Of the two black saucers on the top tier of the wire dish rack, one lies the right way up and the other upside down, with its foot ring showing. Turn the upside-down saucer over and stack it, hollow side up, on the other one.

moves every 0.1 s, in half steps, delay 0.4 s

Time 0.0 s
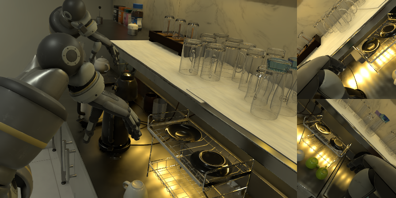C523 R486573372500600500590500544081t513490603i518589604m503590605r489590602l476588586e436588318 L466567480500600500410500456080t513510603i518411604m503411605r489410602l476412586e407573518

hold
L511508492502500498500t500497501i500503501m500504500r500504500l500503501
L527522481503502493500t500493501i500507501m500507500r500507500l500505503
L545540468504504489500t500490501i500510501m500510500r500510500l500507504
L562554457504506487500t500489500i500511500m500511500r500511500l500506503
L570558449506506485500t500494501i500502500m500501500r500506500
L574556447505506483500t501478500i500510501m500506500r500505500l500505502
L574556447505506483500t500499500i500501500m500502500r500501500l501500500e538516475
L574556447505506483500t500495500i500503500m500502500r500502500l500502501
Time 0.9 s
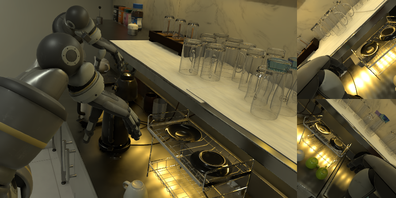C523 R487573372500600500590500544081t513490603i518589604m503590605r489590602l476588586e436588318 L477576472508600503409509459064t513499605i518423605m503422605r490422602l477420590e412576517

L574554447507506483500t501480495i500513498m500509499l500502501
L576552446507506483500t500504499i500500499m500502500
L576550446505506481500
L576548444505506481500i500492500
L578548444507506481500m500498500e538522451
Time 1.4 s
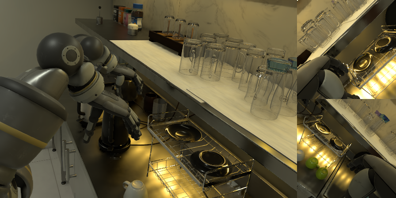C523 R486573371500600500590500544081t513490603i518589604m503590605r489590602l476588586e436588318 L496589460522597508410524464048t513488605i518429606m503425605r490425602l477423591e423582510

L580546444507506481500e537522445
L578546444505506481500e537530445
L578546446505506483500e537534441
L572540449505506483500
L565532454506506485500
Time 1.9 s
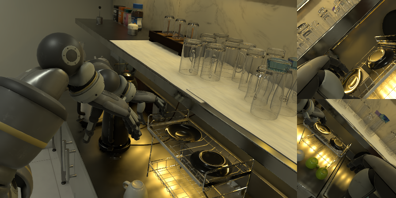C523 R486573371500600500590500544081t513490603i518589604m503590605r489590602l476588586e436588318 L520603444541591512414542472057t513495604i518426605m503426605r490425602l477424591e435588497

L549524465504504487500
L534516476503502491500
L520508486501502494500
hold
hold
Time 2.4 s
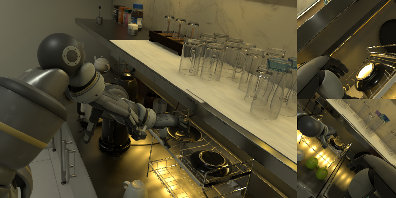C523 R487573371500600500590500544081t513490603i518589604m503590605r489590602l476588586e436588318 L537612432553584514419554478057t513495604i518426605m503426605r490425602l477424591e443597482

hold
hold
L513512502503500493500
L527522504504500487500
L539534505505500483500
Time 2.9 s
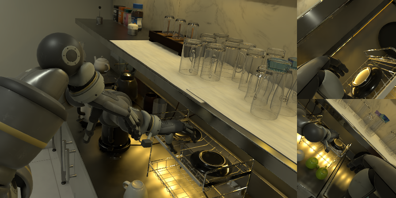C523 R486573371500600500590500544081t513490603i518589604m503590605r489590602l476588586e436588318 L539613431554583514420556479057t513495604i518426605m503426605r490425602l477424591e444599480

L542538509505500481500e518548497
L532538509503500483500e517556503
L524536508504500485500e513550504
L521522505e508532497
L521516505
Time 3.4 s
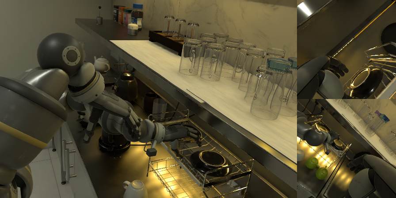C523 R487573371500600500590500544081t513490603i518589604m503590605r489590602l476588586e436588318 L546619432563576517427566481057t513495604i518426605m503426605r490425602l477424591e447606479

L521512506
L521510505
L521512505
L521516505
L519518505
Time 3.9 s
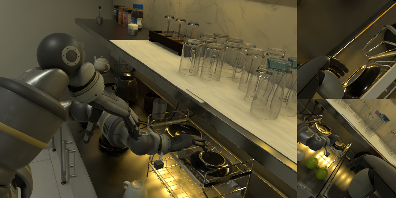C523 R487573372500600500590500544081t513490603i518589604m503590605r489590602l476588586e436588318 L553625435568571518431570482057t513496604i518426605m503426605r490425602l477424591e449614478

L515514504500500498500
L508506501502500487500t500501500
L502492500506500477500t500497500i500502500m500502500r500502500l500502500e502520510
L496480501509500470500t500498500i500501500m500501500r500504500l500503500e503520516
L492476499508500466500t500488500i500506500m500503500r500506500l500505500e502520514
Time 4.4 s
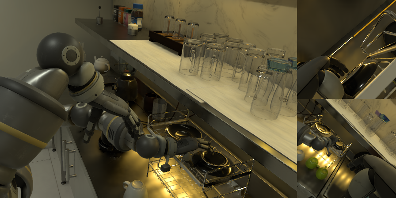C523 R486573371500600500590500544081t513490603i518589604m503590605r489590602l476588586e436588318 L558629436569570518432571482056t513495604i518426605m503426605r490425602l477424591e450617474

L492474499508500462500t501474496i500513499m500506499r500505500e502524512
L491476497508500462500t502469494i500515499m500507499e501528508
L493478497508500466500t503466488i499517497m500509498e502524502
L494478499509500468500t502478491m500506499e502522500
L493478497507500470500t501488495e500524498
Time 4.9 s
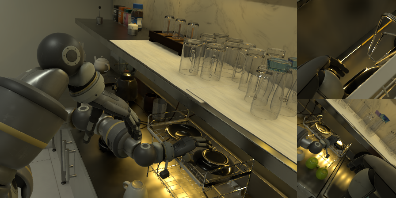C523 R486573371500600500590500544081t513490603i518589604m503590605r489590602l476588586e436588318 L557623435585548522454588488042t513485604i518432605m503429605r490430602l477429592e451623477

L494484499506500477500t501493497i500509498m500502500e499526496
L496490499505500481500t501493497i500511497m500502500e499518496
L496492499504500485500t503483490i500520493m500510498r500501500l500501500e499510496
L498494498502500489500t503481489i500523491m500514497r500505500l500505500
L498496500501500494500i500522492m500513498r500508500l500508500
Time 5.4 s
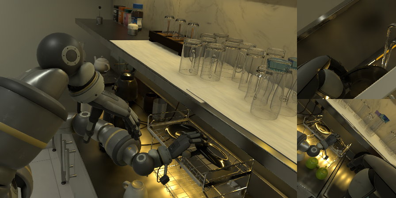C523 R486573371500600500590500544081t513490603i518589604m503590605r489590602l476588586e436588318 L556617435594521525479598495007t514460598i517442604m503438603r490432602l477430592e451629477

L498500500501500496500t503480487r500510500l500510500
L500500500501500496500t503478485i497520492m500508498r500511500l500511500
L500502500t503477484m500509497r500511500l500511500
L498502498502500498500t503477484i497521491r500508500
L498502500t504476484i498522490m501510497r500505500l500505500
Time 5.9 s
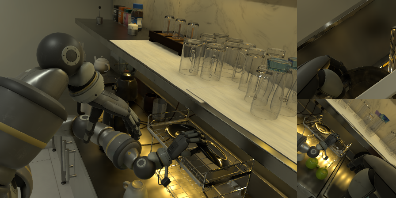C523 R487573372500600500590500544081t513490603i518589604m503590605r489590602l476588586e436588318 L555615435596511525489599497000t515459598i520448604m503446604r490440602l477439592e451631476

L498502500500500498500t504476483i499523490r500506498
L498502500500500498500t504476482i502524489m501509497r501507497l500502500e500514500
Le500518500
L500500500500500498500t503475481i499525488r500504499l500502500
hold
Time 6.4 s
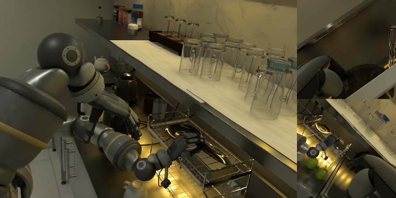C523 R486573371500600500590500544081t513490603i518589604m503590605r489590602l476588586e436588318 L555616435596509526492600498000t515458599i516447605m503448604r489451602l477449592e451632476

L498500498
hold
L500500500
hold
hold
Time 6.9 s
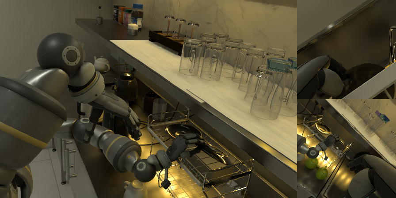C523 R487573371500600500590500544081t513490603i518589604m503590605r489590602l476588586e436588318 L555616435596507526493600498000t516458599i517447605m503449604r489452602l477451592e451634476

L498496500502500498500
L496490499503500493500
L489478498502500489500
L481468495502500486500
L470462493503500483500t501475481i499526488m501509496
L460462489505500483500
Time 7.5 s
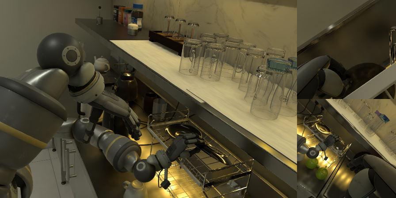C523 R487573372500600500590500544081t513490603i518589604m503590605r489590602l476588586e436588318 L554615435597505526495600499000t516458599i517447605m503449604r489452602l477451592e451634476

L445464485509498490500e498480533
L432468481513496502500e497472543
L419474477524490512500e492464550
L413482480538484522500e490458550
L425488486544480533500e487448545
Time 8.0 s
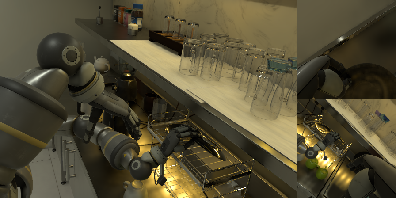C523 R487573371500600500590500544081t513490603i518589604m503590605r489590602l476588586e436588318 L545605432596492526507600504000t516458599i519448605m504448605r489451602l477451592e451631481

L440492496544480541500e485442533
L454494502540484546500e482440527
L459494507537488550500m500511495r501505499e482440523
L464494512534492555500e477436522
L468494516530498558500e473430521
